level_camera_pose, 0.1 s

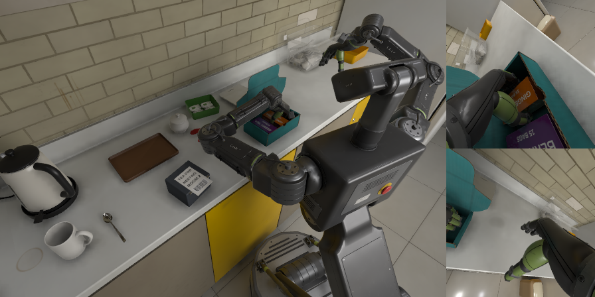R 450 498 995, 0 100 0, -41 0 91, 96, tips 15 -12 123, 21 106 124, 4 106 125, -13 107 122, -28 104 102. L 233 714 920, -15 97 19, -77 0 -64, 59, tips 15 -8 124, 21 -81 125, 4 -82 126, -12 -83 122, -27 -85 110. Base. Camera 747, -2 69 72, 100 3 0
R612624499500600500459500591096t500500500i500500500m500500500r500500500l500500500 L558679480485597519423500436059t500500500i500500500m500500500r500500500l500500500 B500500500

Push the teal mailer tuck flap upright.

L558678480485597519423500436059l500499499
